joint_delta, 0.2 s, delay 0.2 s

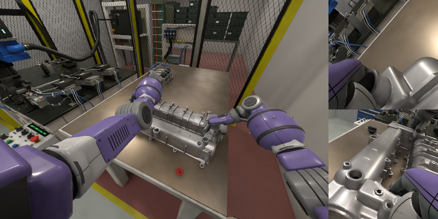R joints 77 9 -43 45 81 -90 -57, 529 -20 955, -29 2 -96, 7 100 0, 38, tips 15 18 125, 21 70 126, 4 71 125, -12 72 122. L joints 80 7 25 34 -58 -90 61, 580 434 966, -21 1 -98, -6 -100 0, 60, tips 15 -10 124, 21 -84 125, 4 -85 125, -13 -84 122. Torso joints 499. Base. Head 26 39. Camera 123 38 1405, 70 34 -63, 43 -90 0

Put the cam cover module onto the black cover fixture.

R502499500493499500499480t505548480i499472490m501482495r500490498 L501500500497499500502483t504450484i499529494m500516497r501508499 B500500500
